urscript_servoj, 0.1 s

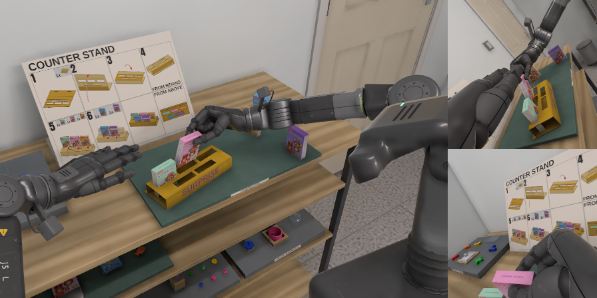R joints 124 11 -129 69 -126 -25 -51, 640 134 136, -24 89 -40, 92 34 20, 6, tips 16 32 124, 17 60 126, 6 45 63, -10 43 56, -22 41 51. L joints 62 74 -20 90 -51 75 132, 496 358 149, 23 -43 -87, -41 77 -49, 30, tips 55 -104 75, 27 -143 97, 4 -153 102, -17 -141 102, -40 -121 88. Torso joints 155. Base. Camera -110 377 697, 73 -32 -60, -40 -92 0
servoj([2.1556, 0.1887, -2.2430, 1.2064, -2.1951, -0.4355, -0.8849]) # right
rq_move(240) # right
set_thumb([0.016, 0.032, 0.124]) # right
set_index([0.017, 0.060, 0.126]) # right
set_middle([0.006, 0.045, 0.063]) # right
set_ring([-0.010, 0.043, 0.056]) # right
set_little([-0.022, 0.041, 0.051]) # right
servoj([1.0744, 1.2957, -0.3562, 1.5759, -0.8881, 1.3170, 2.3109]) # left
rq_move(176) # left
set_thumb([0.055, -0.104, 0.075]) # left
set_index([0.027, -0.143, 0.097]) # left
set_middle([0.004, -0.153, 0.102]) # left
set_ring([-0.017, -0.141, 0.102]) # left
set_little([-0.040, -0.121, 0.088]) # left
set_torso([0.155])
set_base([0.000, 0.000, 0.0000])

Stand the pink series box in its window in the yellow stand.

servoj([2.1456, 0.1803, -2.2399, 1.1920, -2.2066, -0.4603, -0.8809]) # right
rq_move(255) # right
set_thumb([0.017, 0.043, 0.121]) # right
set_index([0.018, 0.048, 0.122]) # right
set_little([-0.021, 0.041, 0.051]) # right
servoj([1.0794, 1.2977, -0.3537, 1.5782, -0.8868, 1.3194, 2.3153]) # left
set_ring([-0.018, -0.145, 0.097]) # left
set_little([-0.039, -0.123, 0.085]) # left
set_torso([0.153])
set_base([0.000, 0.000, 0.0004])
